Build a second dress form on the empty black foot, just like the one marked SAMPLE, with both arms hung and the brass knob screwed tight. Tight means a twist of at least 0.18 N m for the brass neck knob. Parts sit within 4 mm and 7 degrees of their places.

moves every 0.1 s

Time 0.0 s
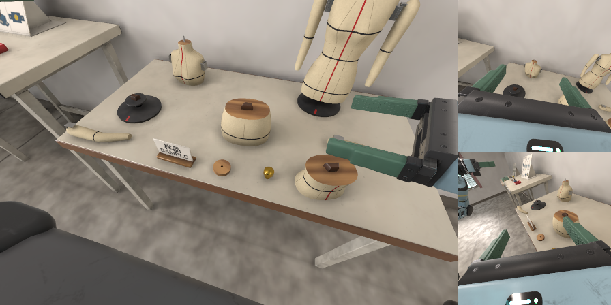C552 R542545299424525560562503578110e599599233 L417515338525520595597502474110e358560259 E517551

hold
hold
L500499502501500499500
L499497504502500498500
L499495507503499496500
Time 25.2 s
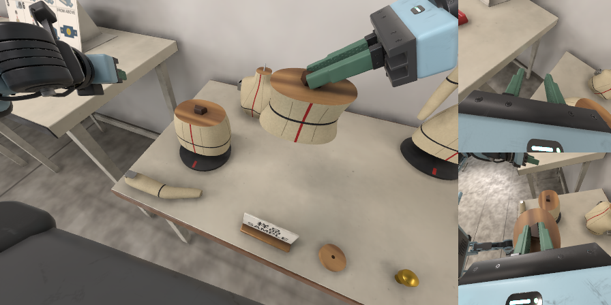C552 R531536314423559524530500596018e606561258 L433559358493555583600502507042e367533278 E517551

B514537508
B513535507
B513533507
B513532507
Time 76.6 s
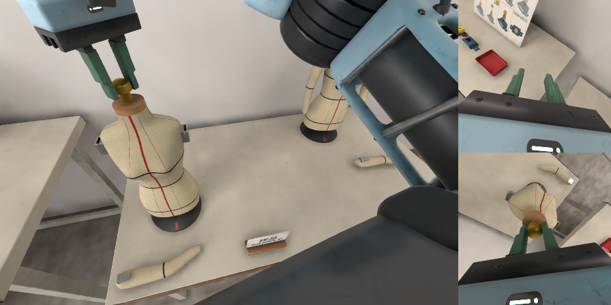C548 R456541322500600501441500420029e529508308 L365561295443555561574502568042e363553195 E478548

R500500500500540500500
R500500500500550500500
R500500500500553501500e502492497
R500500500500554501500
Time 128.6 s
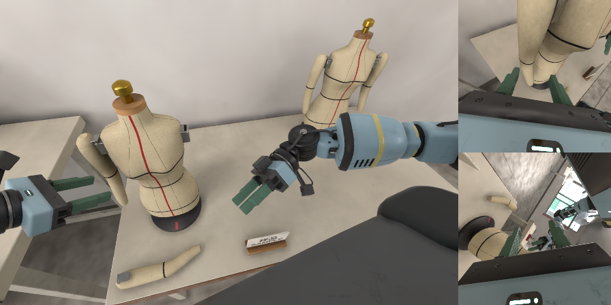C548 R506597296426531440521427435056e616557303 L430591306548559565579502439060e367568202 E478548

L521535466497511503500e499500483
L522535468497513503500
L521533469497515504500
L520531472496516505500
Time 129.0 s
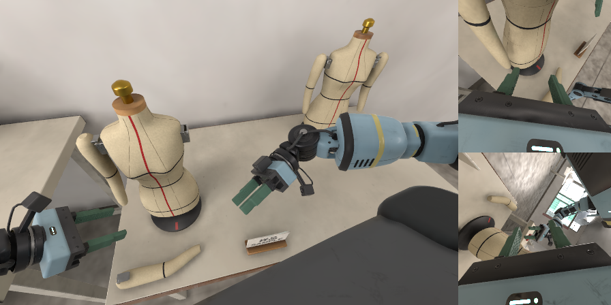C548 R506597296426531440521427435056e616557303 L440607291557565551564504423060e367569196 E478548

L516524477496516505500
L514521481496517505500
L512520483496517505500
L514522483496517505500
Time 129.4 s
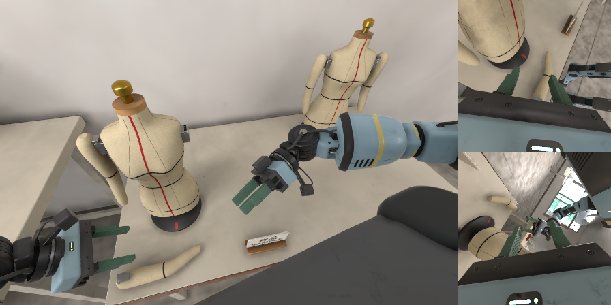C548 R506597296426531440521427435056e616557303 L446617282562571532543504410060e368572199 E478548

L517527481495517505500
L518530481496514505500
L517529484497511504500
L515524489498508502500
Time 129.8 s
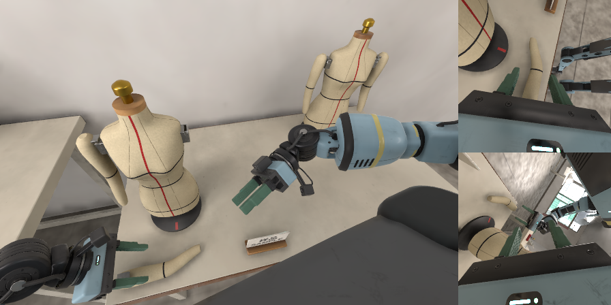C548 R506597296426531440521427435056e616557303 L452628276562576518526502403060e371578203 E478548

L511518496e505508508
L506512500
hold
hold
L500500500
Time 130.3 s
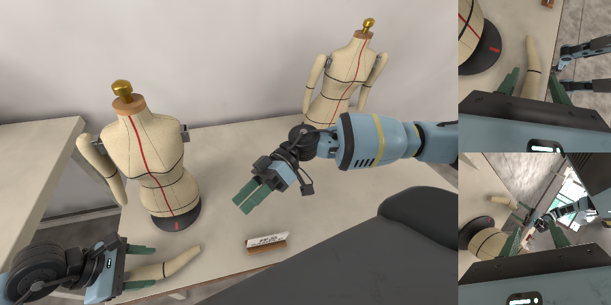C548 R506597296426531440521427435056e616557303 L455633275562577515523501403060e373581205 E478548

hold
L501503500
L503508501500500501500
L505515501
L507520501
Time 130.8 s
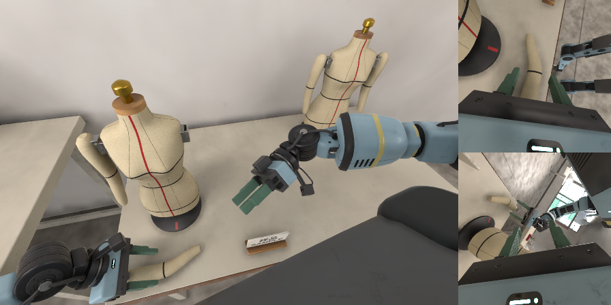C548 R506597296426531440521427435056e616557303 L457636275562577515523501403060e374583206 E478548

L508522501
L507521501
L505516501
L503511501
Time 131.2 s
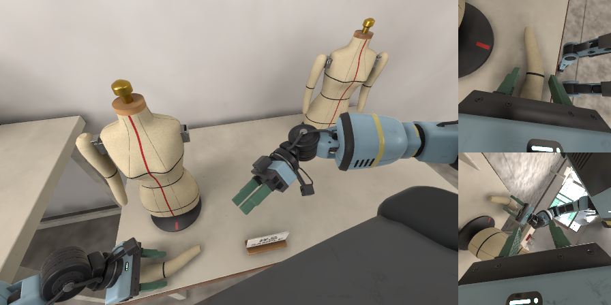C548 R506597296426531440521427435056e616557303 L460644275562577515523501403060e377587207 E478548

L502506500
L501503500
hold
hold
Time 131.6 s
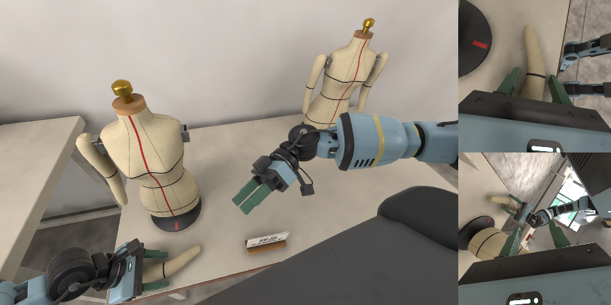C548 R506597296426531440521427435056e616557303 L460646275562577515523501403060e378588207 E478548

L499500500500500500460
L499500500500500500460
L500500500500500500460
L500500500500500500460
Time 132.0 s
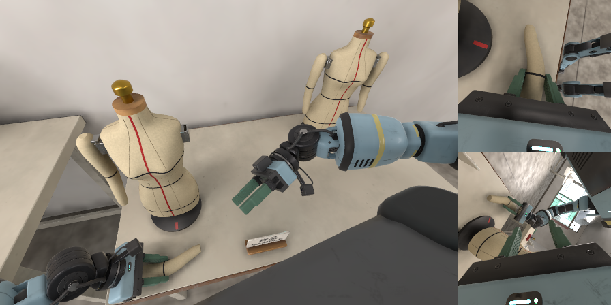C548 R506597296426531440521427435056e616557303 L460646276562577515523501403038e378588207 E478548

hold
hold
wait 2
R500500500508497507504 L498494500
R500500500518492515500 L497486499500501500500
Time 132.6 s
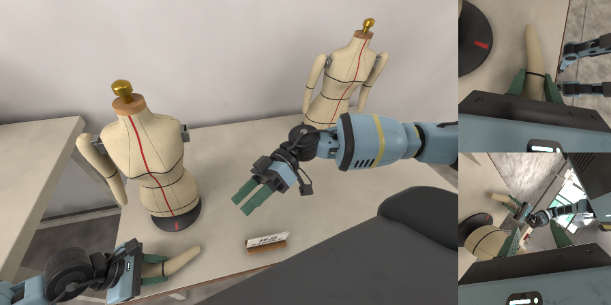C548 R506597296426531440529434430060e616557303 L460644275562577515523501403037e377588207 E478548

R500500500527488523500e500504499 L499480500503503500500
R500500500533486528500 L503478501506506501500
R500500500536485530500 L507481504510509502500
R500500500537485530500 L512485505512512502500
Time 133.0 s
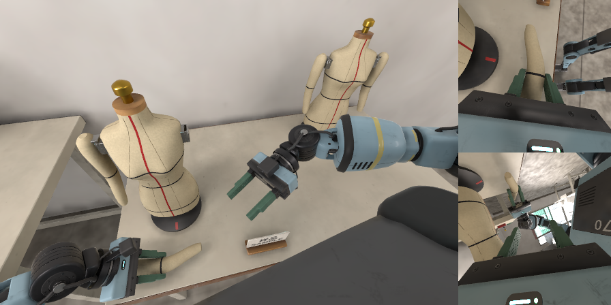C548 R506597296426531440560491421060e616560302 L461636276562577517512512402037e376585208 E478548

R500500500536485530500 L514488505513513502500
R500500500537484531500 L514488505514513503500
R500500500537484531500 L515488505514513503500
R500500500537484530500 L515488505514513502500
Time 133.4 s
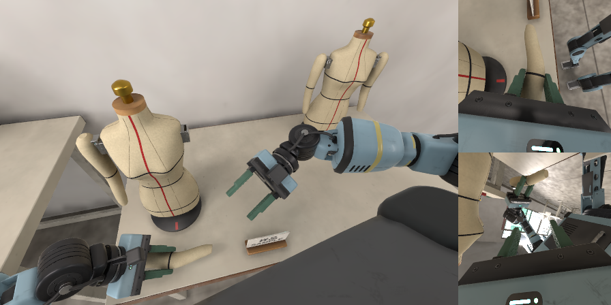C548 R506597296427531440566551445060e616564301 L467631278562575521495530405037e377586211 E478548

R500500500536485530500e500506497 L514489505514514502500
R500500499536485530500 L514489505514514503500
R500500500537485531500 L514488505514513503500
R500501500537484531500 L514488504514513503500e502498512
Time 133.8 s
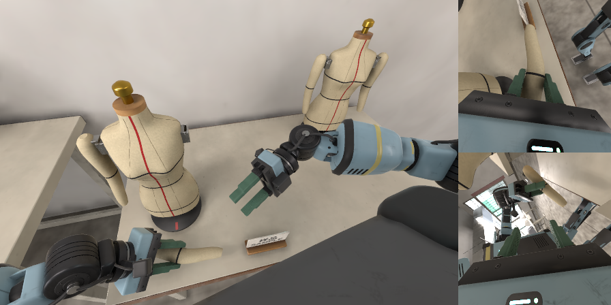C548 R506597296426531440535594507060e617568299 L474626280564572524473551418037e378586215 E478548

R500500500536484530500 L514488505514513502500
R500500500535485529500 L514489505513513502500
R500500500530488525500e500505497 L514488505514513503500
R500500500523491519500 L515488504514513503500
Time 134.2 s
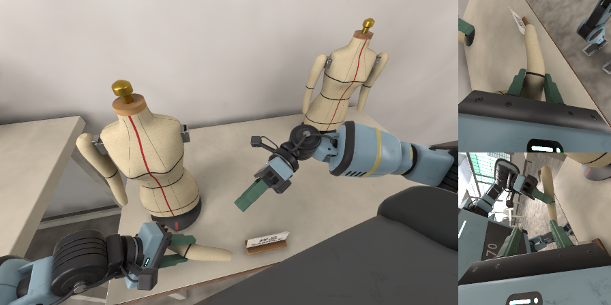C548 R506597296426532440493584554060e616571298 L480621282567570527457565438037e380586220 E478548

R500499500513494511500 L515488504514513502500
R501497500505497504500 L514488505513513502500
R502495502503498501500 L514488505514513503500
R504493502504498501500 L514488505514513503500
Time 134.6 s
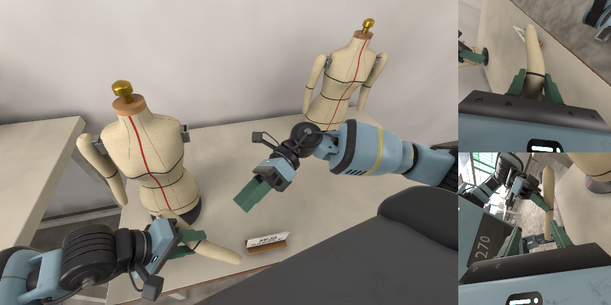C548 R507596296427532440485578561060e616571298 L485616283569567528446573459037e382585226 E478548

R505491502505497501500 L515488504514514503500
R505489503506496501500 L514488504514514503500
R505487504507495502500 L514488504513513502500
R506485504508495503500 L514488505514513502500
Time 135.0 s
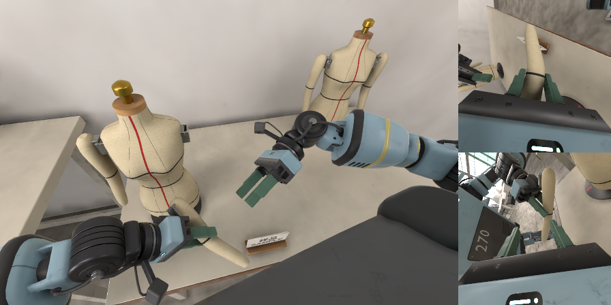C548 R509591298430536439479572566060e617569298 L491611285572564527437577486037e384584231 E478548

R507484503508494503500 L515488504514513503500
R507483504508494503500 L514488504514513503500
R507483505509494503500 L514488504514513503500e505490517
R508483505510493503500 L514488505514513502500
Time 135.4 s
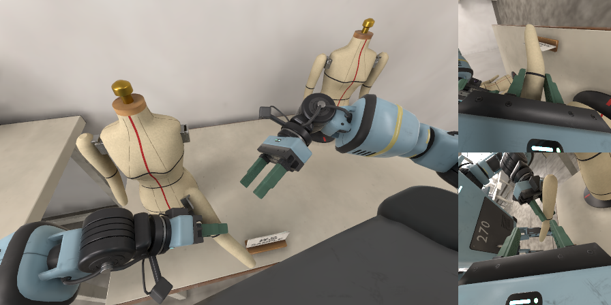C548 R512584299433541438471562573060e617566299 L498606286575561526435574515037e386581238 E478548

R508482504510493503500 L515487504514513502500
R508482504509493503500 L514488504513513503500
R508483504509494503500 L514488504514513503500
R507484505509494503500 L514488504514514503500
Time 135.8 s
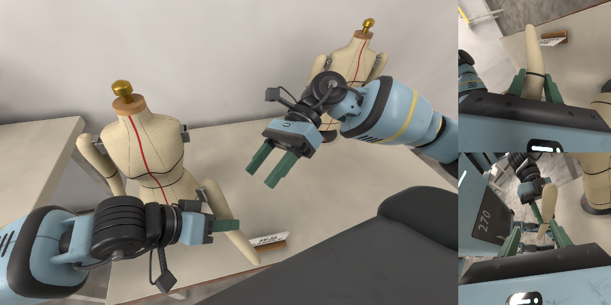C548 R515577301438547438461550577060e617562301 L504601288578558524438566542037e389577245 E478548

R505486503508494502500 L514488504514513503500
R503489501507495502500 L514488504514513503500
R501493499506496502500 L514488504514513502500
R499495497505497502500 L514488504513513502500
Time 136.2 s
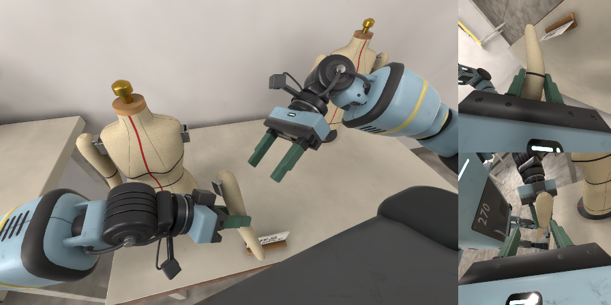C548 R517571302441553439453539579060e616561302 L511595290580556520448550569037e393573251 E478548

R498497497504497501500e498495503 L512490503511511502500
R498498498503498501500 L510492502509509502500
R499498499502499501500 L507494502507507502500
R500499499 L505495502505505501500
